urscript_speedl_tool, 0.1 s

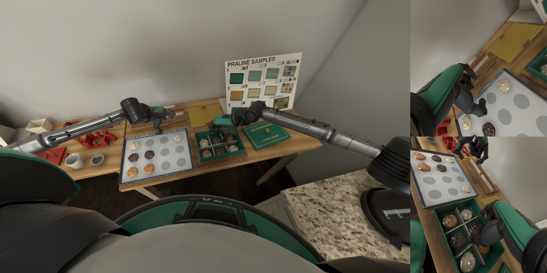R 57 514 350, -9 99 -11, -77 1 64, 31, tips 15 15 125, 15 79 125, 7 43 73, -10 40 64, -21 39 58. L -190 487 388, 0 100 -1, -5 -1 -100, 35, tips 15 -12 111, 15 -82 112, 6 -43 74, -10 -40 66, -21 -39 60. Base. Head 8 56. Camera 609, 0 83 56, 100 0 0

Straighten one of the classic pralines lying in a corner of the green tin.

speedl(in_tool([-0.192, -0.011, -0.025, 0.01, -0.36, 0.25]), a=5) # right
rq_move(175) # right
set_thumb([0.003, 0.011, 0.000]) # right
set_index([0.000, 0.000, 0.000]) # right
set_middle([0.000, 0.000, 0.000]) # right
set_ring([0.000, 0.000, 0.000]) # right
set_little([0.000, 0.000, 0.000]) # right
speedl(in_tool([0.000, 0.000, 0.000, 0.00, 0.00, 0.00]), a=5) # left
rq_move(162) # left
set_thumb([0.000, 0.000, 0.000]) # left
set_index([0.000, 0.000, 0.000]) # left
set_middle([0.000, 0.000, 0.000]) # left
set_ring([0.000, 0.000, 0.000]) # left
set_little([0.000, 0.000, 0.000]) # left
set_base([0.000, 0.000, 0.00])
set_head([0.00, 0.00])
